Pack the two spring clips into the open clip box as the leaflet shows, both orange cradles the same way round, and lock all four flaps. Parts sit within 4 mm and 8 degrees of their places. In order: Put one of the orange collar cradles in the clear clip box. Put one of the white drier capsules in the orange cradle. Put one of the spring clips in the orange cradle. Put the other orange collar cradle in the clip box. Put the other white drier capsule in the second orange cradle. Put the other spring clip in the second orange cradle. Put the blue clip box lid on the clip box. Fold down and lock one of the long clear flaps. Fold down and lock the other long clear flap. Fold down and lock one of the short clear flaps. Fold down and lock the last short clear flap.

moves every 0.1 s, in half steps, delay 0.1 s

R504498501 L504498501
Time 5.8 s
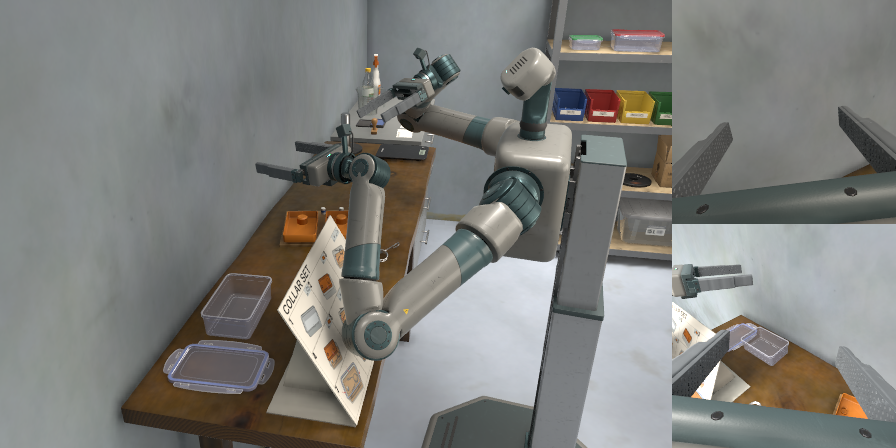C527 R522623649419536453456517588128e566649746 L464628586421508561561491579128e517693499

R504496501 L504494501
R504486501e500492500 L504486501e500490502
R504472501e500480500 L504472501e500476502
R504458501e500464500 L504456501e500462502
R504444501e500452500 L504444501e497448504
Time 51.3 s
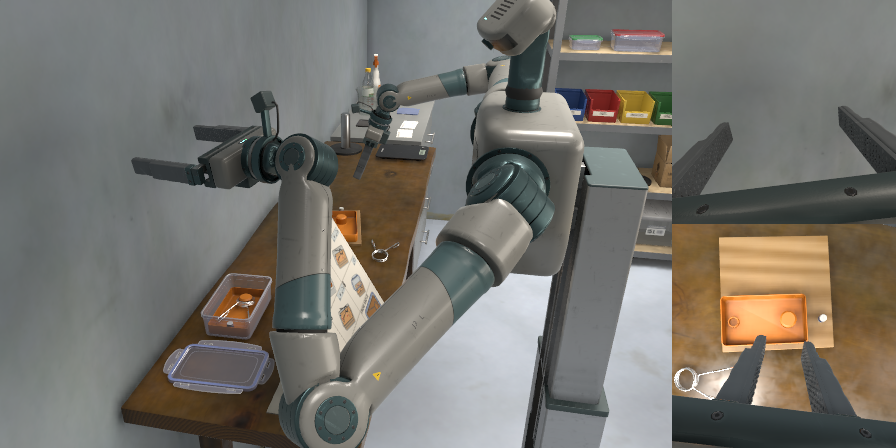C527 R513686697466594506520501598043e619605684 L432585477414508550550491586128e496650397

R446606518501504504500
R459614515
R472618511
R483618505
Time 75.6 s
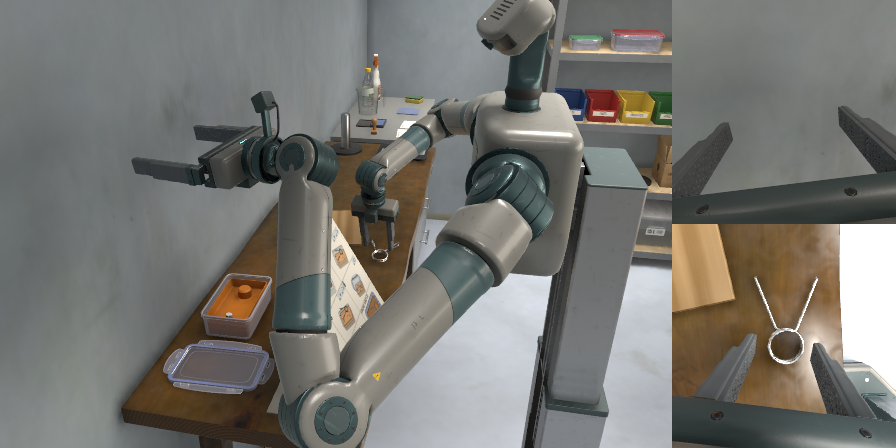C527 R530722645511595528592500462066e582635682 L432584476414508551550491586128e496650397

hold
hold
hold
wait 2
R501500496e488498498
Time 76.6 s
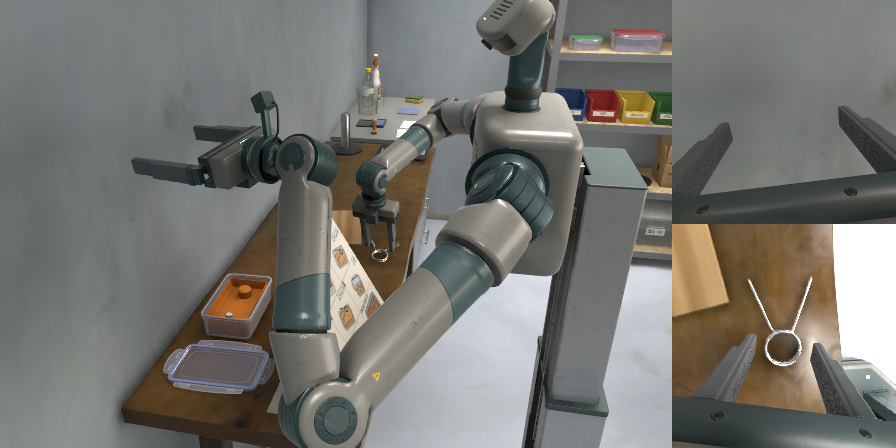C527 R530723645512595527591500459066e582634682 L432584476414508551550491586128e496650397

R502516498
R502532498
R502544498
R502542498
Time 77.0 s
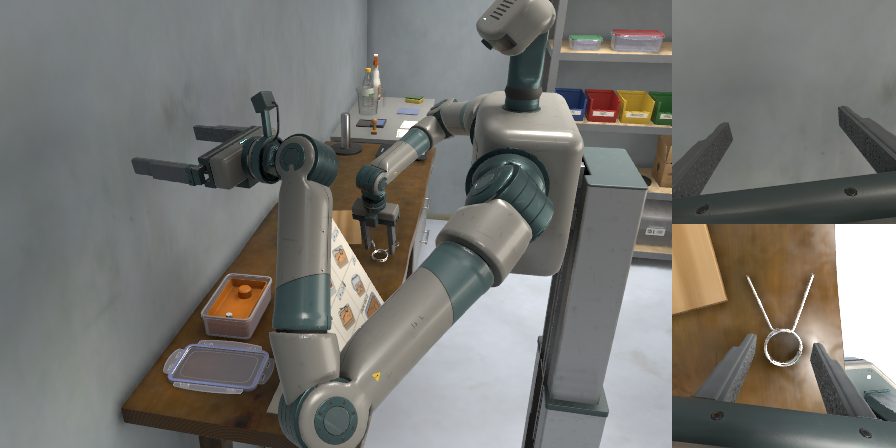C527 R530726645512596527591500459066e582635682 L432584476414508551550491586128e496650397

R502530498
R502516498500500500500
hold
R502500500
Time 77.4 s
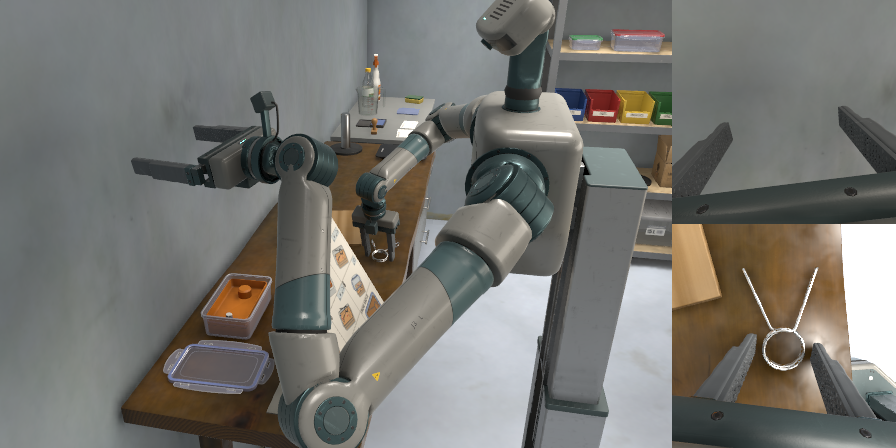C527 R530731644512595527591500459066e581638681 L432585476414508551550491586128e496650397

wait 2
R502498498500500500460
R502498498500500500460
R502498498500500500460
R502498498500500500490
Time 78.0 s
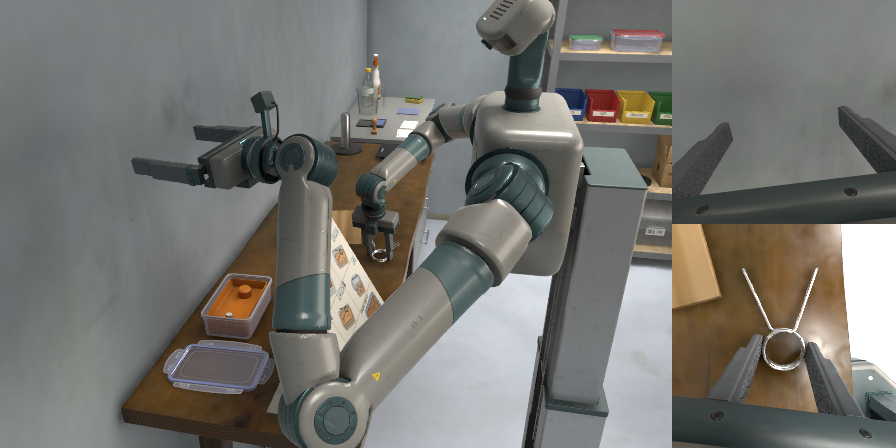C527 R530731645512595527591500459050e581638681 L432584476414508551550491586128e496650397

R502488500500500500490
R500470500500498500490
R498456502500492500500
R491452502500480500500
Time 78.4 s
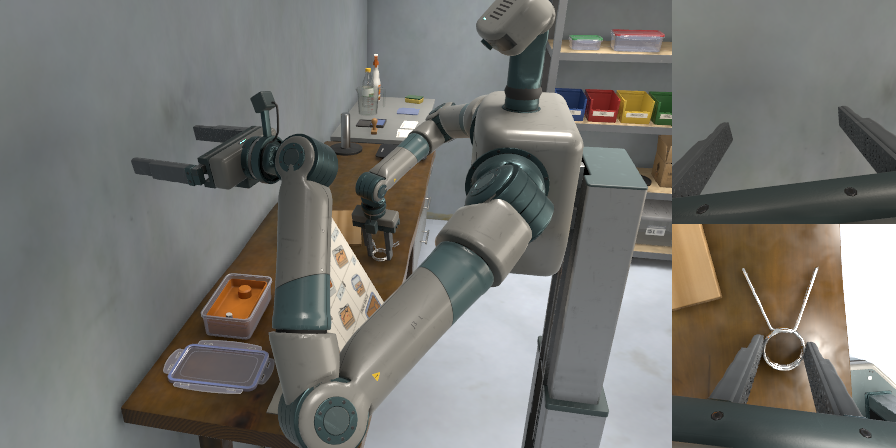C527 R530730645512595527591500459050e581637681 L432585476414508551550491586128e496650397

R483454505500466500500
R472452509502458500500
R464450510502452500500
R455448510500452500500
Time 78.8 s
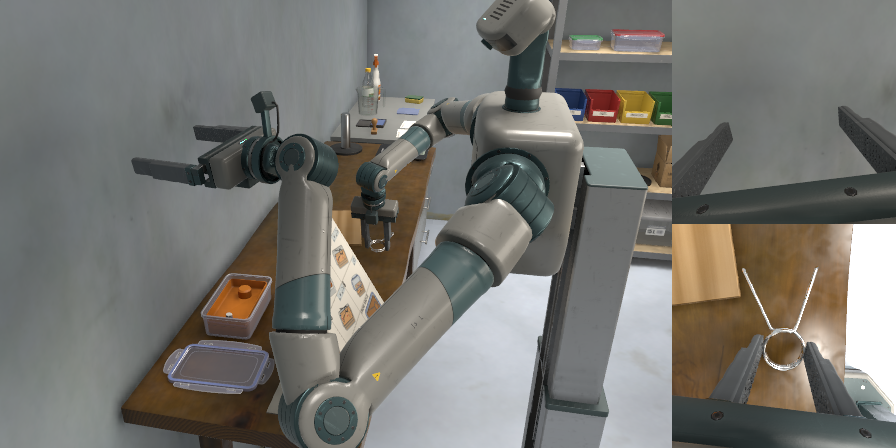C527 R528722645508595529597500474050e582634682 L432584476414508551550491586128e496650397

R450448509500450500500
R443450510500450502500
R442452508500450502500e486478501
R440452507500450502500e484476501
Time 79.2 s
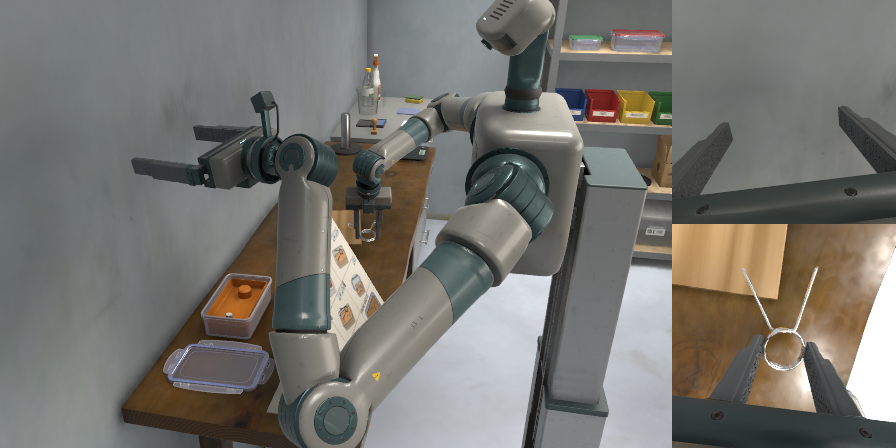C527 R520714647500595530600500502050e581630683 L432585476414508551550491586128e496650397

R438452505502450500500
R435454502502450500500
R433456498500450502500
R432458495500450502500
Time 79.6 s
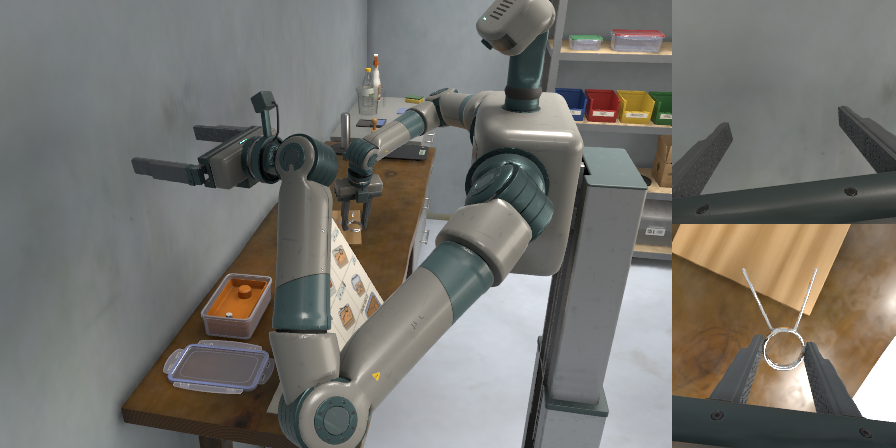C527 R509707648491595529595500530050e579627683 L432584476414508550550491586128e496650397

R430458491500450502500
R431462489500450500500
R430464485500450500500
R430466483500452500500
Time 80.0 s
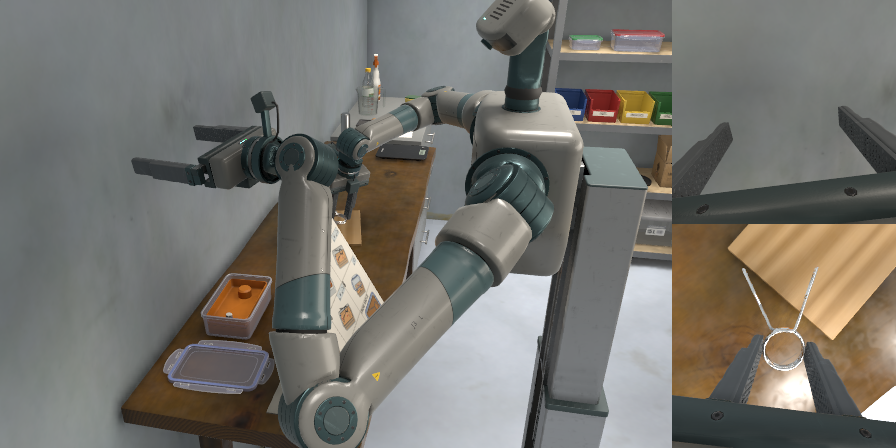C527 R497700647483595524583500556050e575625683 L432584476414508550550491586128e496650397

R429468479500452502500
R431472475502450502500e457492490
R432476469502450502500
R433478465500450502500
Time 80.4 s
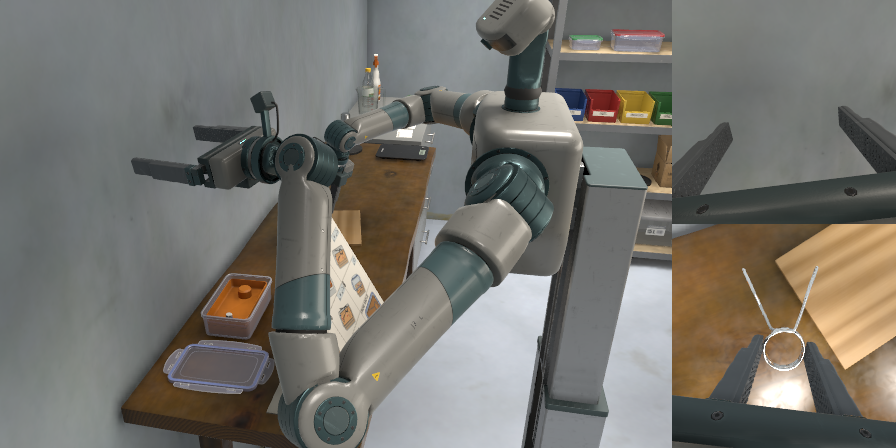C527 R486695644477596519564500577050e570624682 L432585476414508550550491586128e496650397

R434482461500450502500
R435486457500450502500
R437488454500450502500
R440492450500450500500
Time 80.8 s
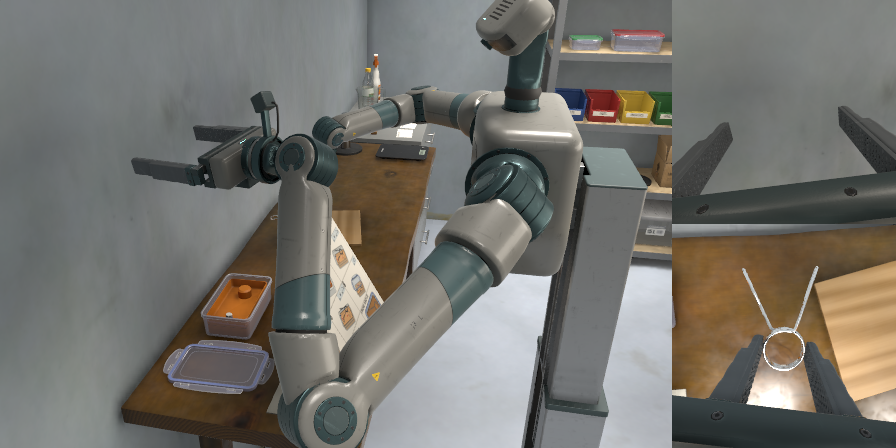C527 R474693639472595512539500592050e562624680 L432585476414508550550491586128e496650397

R442496449500450500500
R445500445500450502500
R448504442500450502500
R452508440500450502500
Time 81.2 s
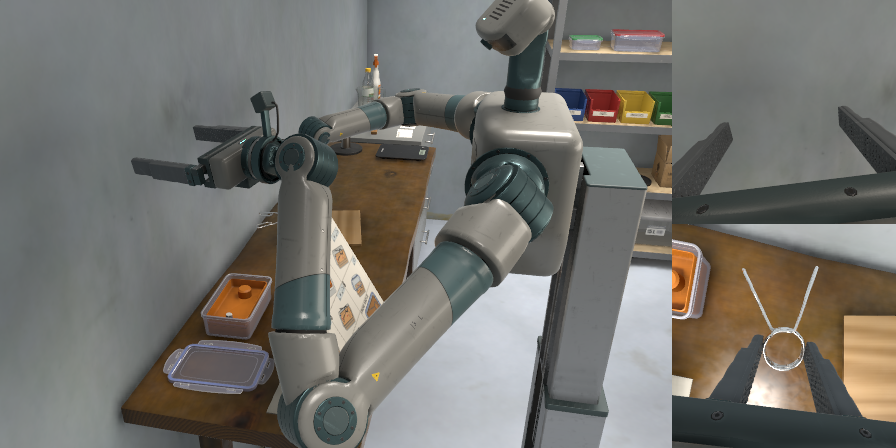C527 R464692630471596503511500599050e554625677 L432585476414508550550491586128e496650397

R455510437500450502500e444506471
R457512435500450502500
R461516434500452500500
R464518432500452500500
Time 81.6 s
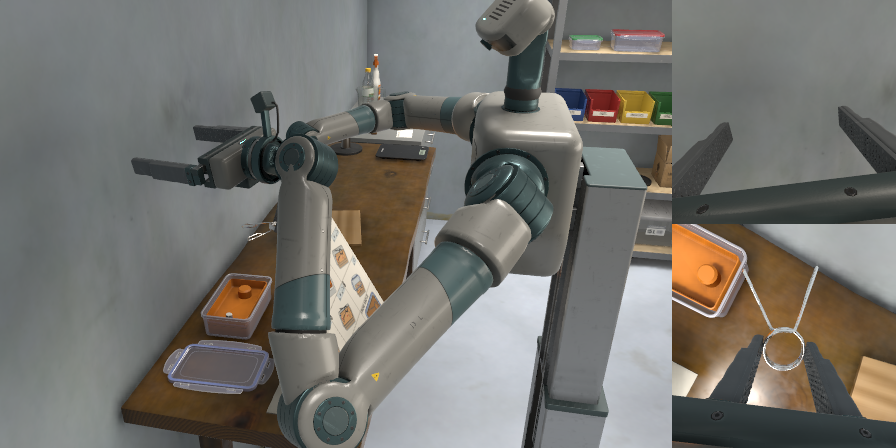C527 R456694620471595495483500598050e546626673 L432585476414508550550491586128e496650396

R468520431500450500500
R470522431500450502500
R474526434500450502500
R476528434500450502500
